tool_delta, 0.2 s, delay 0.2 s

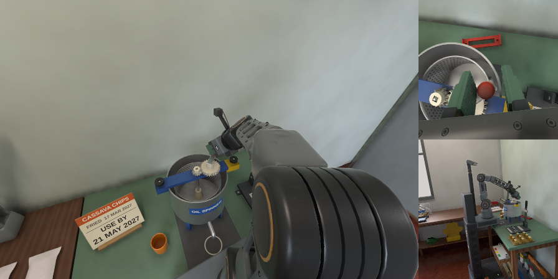R 22 436 479, -44 74 50, 75 0 66, 37. Base. Head -27 40. Camera 749, 0 64 77, 100 0 0

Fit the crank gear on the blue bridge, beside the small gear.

R502499494500500500501 B500500500
